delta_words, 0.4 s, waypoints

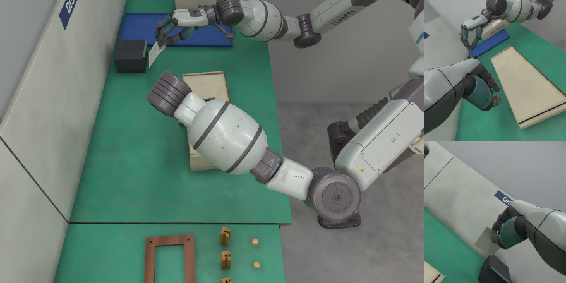R -169 790 1014, -72 69 -12, -64 -72 -26, 0, tips 21 52 152, 30 70 154, 6 67 154. L -90 824 694, 2 100 -1, 11 -2 -99, 13, tips 21 -42 153, 30 -75 155, 6 -75 154. Base. Camera 1790, 0 80 59, 100 0 0

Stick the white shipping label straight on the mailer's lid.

R right 67 up 2 near 86 ccw 2t501505499i500496498m500497498 L right 0t500500500i500500500m500500500 B500500500
